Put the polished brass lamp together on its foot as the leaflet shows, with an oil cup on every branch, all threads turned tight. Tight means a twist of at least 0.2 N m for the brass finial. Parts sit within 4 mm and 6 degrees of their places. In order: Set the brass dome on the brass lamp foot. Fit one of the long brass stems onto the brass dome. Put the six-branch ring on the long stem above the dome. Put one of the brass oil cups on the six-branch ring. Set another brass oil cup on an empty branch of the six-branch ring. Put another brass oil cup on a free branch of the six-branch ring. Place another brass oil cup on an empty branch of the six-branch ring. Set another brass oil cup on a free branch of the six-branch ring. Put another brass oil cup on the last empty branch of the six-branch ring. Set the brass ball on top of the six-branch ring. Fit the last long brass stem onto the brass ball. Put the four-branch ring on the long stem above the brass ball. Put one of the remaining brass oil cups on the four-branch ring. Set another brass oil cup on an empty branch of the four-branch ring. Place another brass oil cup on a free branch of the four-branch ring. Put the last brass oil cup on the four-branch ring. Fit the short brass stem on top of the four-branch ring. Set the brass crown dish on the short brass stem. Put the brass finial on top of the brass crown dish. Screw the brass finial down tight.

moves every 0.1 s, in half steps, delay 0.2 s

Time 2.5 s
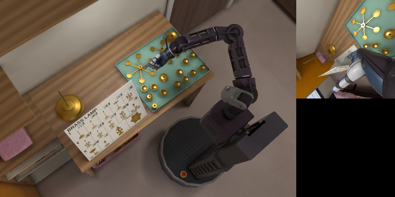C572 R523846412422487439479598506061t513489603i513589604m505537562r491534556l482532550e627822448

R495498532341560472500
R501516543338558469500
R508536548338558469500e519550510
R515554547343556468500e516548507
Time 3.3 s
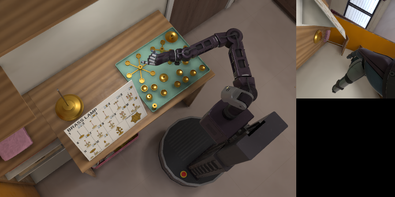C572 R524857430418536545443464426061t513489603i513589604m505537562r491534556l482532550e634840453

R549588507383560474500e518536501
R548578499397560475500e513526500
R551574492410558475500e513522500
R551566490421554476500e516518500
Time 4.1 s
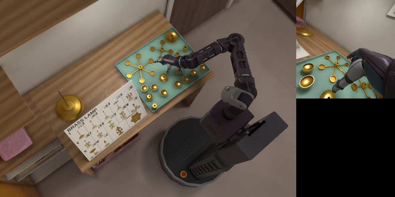C572 R546891430463592486422477558061t513489603i513589604m505537562r491534556l482532550e641852453

R521520491478522489500
R513512494487512493500
R505504496495504497500
hold
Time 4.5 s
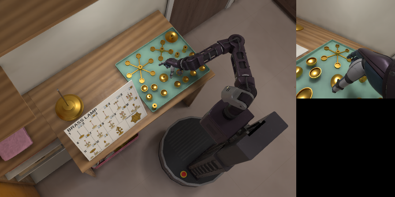C572 R552896428468591472434499575061t513489603i513589604m505537562r491534556l482532550e642855453

hold
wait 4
R499498496
hold
hold
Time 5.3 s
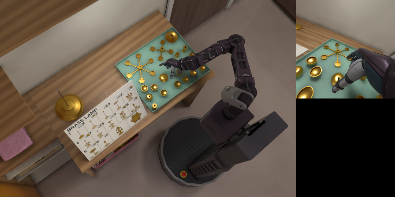C572 R552897428468591472435500576061t513489603i513589604m505537562r491534556l482532550e642855453

hold
R499516498t500505501i500496501
R499536498
R502554499t500506501i500494501
R500560497t500506501i500493501
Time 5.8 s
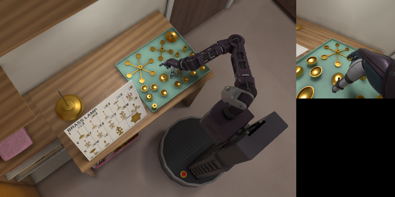C572 R552898428468591472435500576059t513490604i513588604m505537562r491534556l482532550e642855453

R500554497t500519502i500481502m500500498r500500498l501501499
R499538498t500507501i500493501m500500499r500500499l501500500
R499520498t501517500i501484500m500500498r500500498l501501498e499506498
Rt500497499i500502499m500500501r500500501l500500501
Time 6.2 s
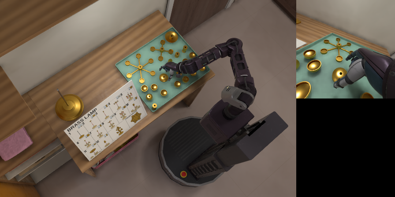C572 R552910428468591472435500576038t513504606i513573607m505537561r491534555l482533549e643864451

Rt500491499i500510499
Ri499513499
hold
hold
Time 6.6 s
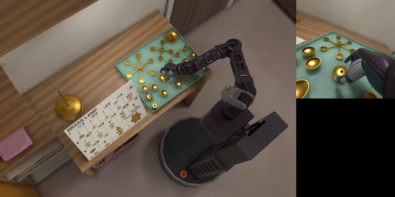C572 R552912428468591472435500576036t513506605i513572606m505537562r491534555l482533550e642864451

hold
R500518497
R500536497
R500540497
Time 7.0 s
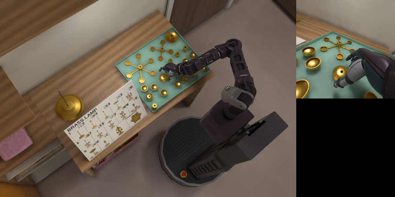C572 R552912428468591472435500576047t513498605i513579605m505537562r491534556l482533550e642864451

R500532497
R500518497
hold
R500504500502502499500i500499500
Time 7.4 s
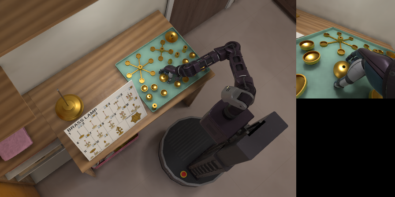C572 R552919427468591472434500576047t513498605i513580605m505537562r491534556l482533550e643868450

Rt499505501i500494501r500500499l500500499
Rt499511501i500489501m500500497r500500497l500500498
Rt499513501i500487501l501500498
R500502497t500520500i501481500l501500498
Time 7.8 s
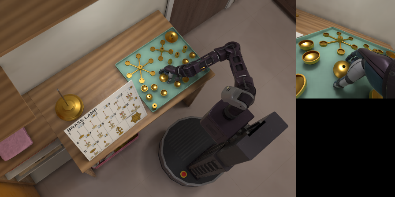C572 R552919427468591473435500576045t514499605i513577606m505537561r491534555l482533549e642869450

R499502498t500525498i501476497m500500497r500500498l501501498
R499502498t500523497i501477496r500500498
Rt500523496i501477495m500500497r500500498l500500498
Rt500524496i502477495m500500497r500500498l500500498
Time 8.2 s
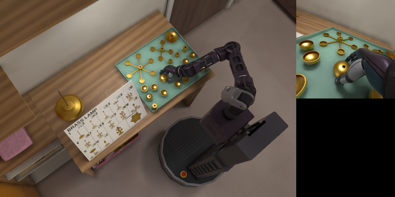C572 R552919427468591473435500576033t514507606i513569606m505537558r492534552l482533547e642868450

Rt500526495i502475494r500500498
Rt500527495i502474494m500500498r500500498l500500498
hold
Rm500501498r500501498l500501498
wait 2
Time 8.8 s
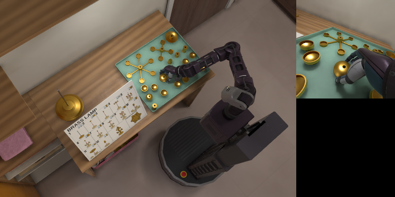C572 R552919427468591473435500576033t514507605i513569606m505537554r492534549l482534544e642869450

R502478499
R504452502e505470509
R513424513500502500500t502527495r500501499e517448515
R526412525500504500500e535440515
R541412541500506500500e557442510
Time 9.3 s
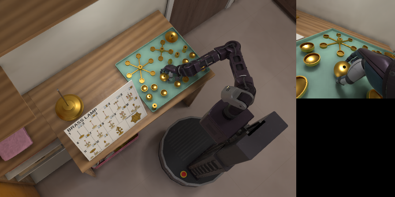C572 R553915428468591473435500576033t513508605i512569605m505538553r492534548l482535543e643866450

R551420554500506500500e573442505
R558424559500508500500e574446496
R558424559500508500500e575450491
R557424557500508500500e571456486
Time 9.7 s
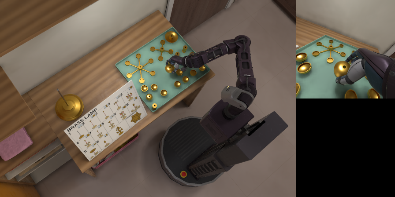C572 R560898436467591474438500579033t513508605i512569605m505538553r492535547l482535543e653854453

R555426558500508500500e567460484
R556426560500508500500
R557426557500508500500
R555428556502508499500
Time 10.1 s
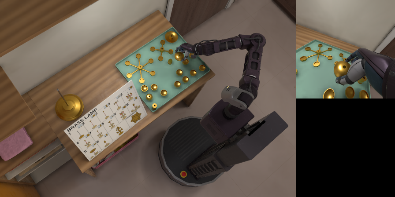C572 R574881451465591476444500583033t513508605i512569605m505538553r492535547l482535543e671843449

R551432554502506499500
R541446541500504500500
R528460529500504500500
R513478513
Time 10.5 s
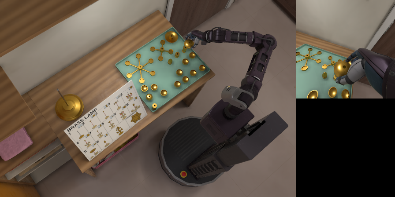C572 R584868462464591478447500585033t513508605i512569605m505538553r492535547l482535543e679840446

hold
R499498498
hold
hold
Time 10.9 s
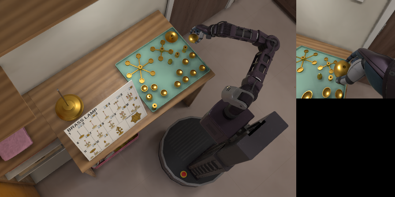C572 R587863466464591479449500586033t513508605i512569605m505538553r492535547l482535543e681839445

R500494497
R500484497e502484499
R500470497e503468497
R497456497e502460499
R500454497e500466500
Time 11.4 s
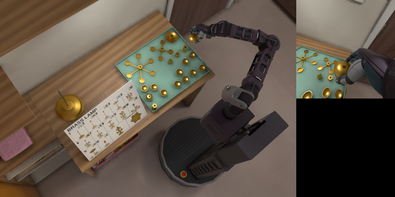C572 R587862466464591479449500586033t513508605i512569605m505538553r492535547l482535543e681838445

R500452497e500462500
R500456497e503458500
R497454497e500456500
R497454497e500456500
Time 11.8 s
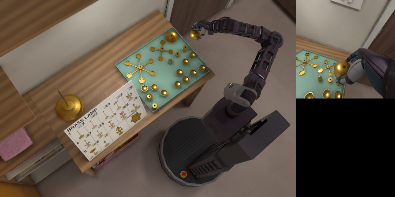C572 R587852466464591479449500586033t513508605i512569605m505538553r492535547l482535543e681830445

R500454497e502458499
R500458497e502460499
R500458497e502462499
R499462498e504466499
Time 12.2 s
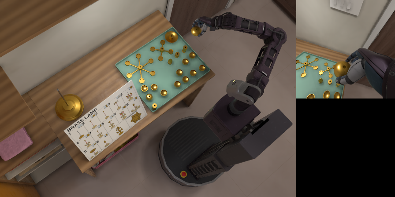C572 R587843466464591479449500586033t513508605i512569605m505538553r492535547l482535543e681821445

R500460497e502462499
R500460497e502462499
R499462496e502464499
R499472498e504470499
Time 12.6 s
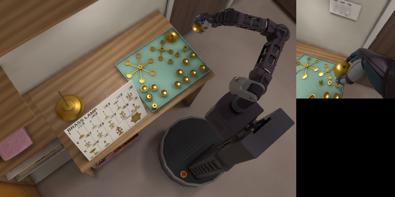C572 R587836466464591479449500586033t513508605i512569605m505538553r492535547l482535543e681813445

R499482498e504480499
R500494497e502490499
hold
hold
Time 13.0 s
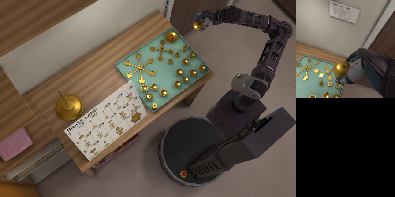C572 R587831466464591479449500586033t513508605i512569605m505538553r492535547l482535543e681806445

hold
hold
B502502505
B505506513
B509510524
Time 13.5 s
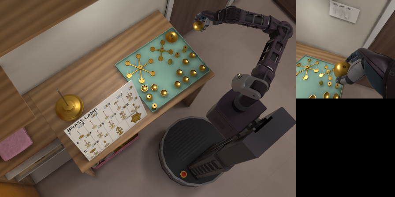C572 R587831466464591479449500586033t513508605i512569605m505538553r492535547l482535543e681806445

B512514534
B515519543
B519523552
B521526559
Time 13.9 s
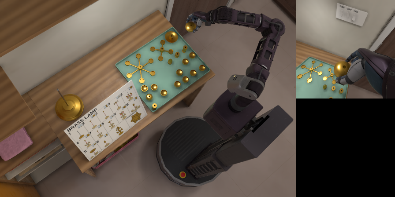C572 R574831463465591476443500582033t513508605i512569605m505538553r492535547l482535543e668806449

B523529566
B525531571
B526533575
Rt501526495r500501500 B526535578
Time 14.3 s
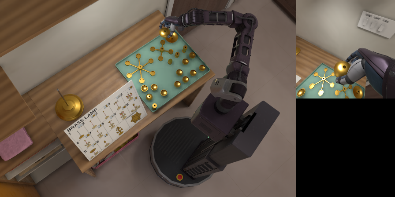C572 R532831449471591470428500569033t513508605i512569605m505538553r492535547l482535543e622806454

B527535579
B527535579
B526534576
B525533573
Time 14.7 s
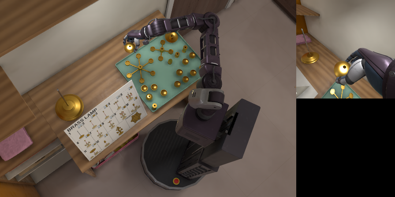C572 R494831426478591464415500552033t513507605i512569605m505538553r492536547l482535543e587806451

B525531570
B523528565
B520524557
B517521550
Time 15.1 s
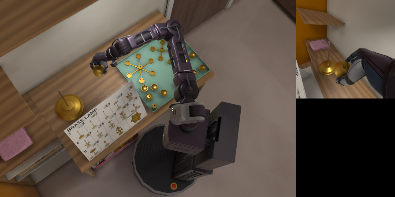C572 R459831393487591460405500532033t512507605i512569605m505538553r492536547l482535543e544806438

B514517540
B511514531
B508509521
B504504511
